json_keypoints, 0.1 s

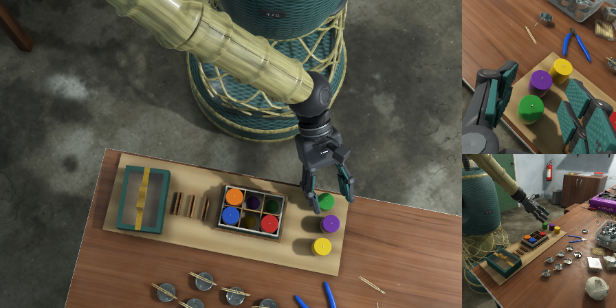R 599 174 97, 68 36 -63, 47 -88 0, 60. Camera 823 3 1236, -24 -4 -97, -16 99 0
{"arm": {"points": [517.1, 130.5, 172.8, 580.5, 209.5, 97.1, 618.0, 138.8, 97.0]}}

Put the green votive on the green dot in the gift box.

{"arm": {"points": [519.6, 130.0, 169.7, 584.9, 204.8, 93.9, 617.8, 144.0, 93.8]}}
